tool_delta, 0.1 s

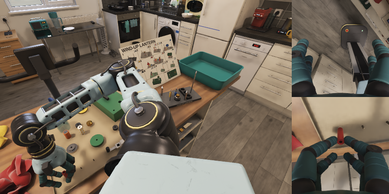R -280 511 171, 10 98 -18, 89 0 47, 10, tips 18 -12 132, 19 14 131, -19 14 131, -19 -14 131. L -301 283 -277, 0 100 0, 12 0 99, 112, tips 19 66 131, 19 -66 131, -19 -66 131, -19 66 131. Base. Head -83 41. Camera 564, 0 66 75, 100 0 0

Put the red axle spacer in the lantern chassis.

R500500500500500500501t500500499i500501500m500496501r500504500 L500500500500500500500 B500500500
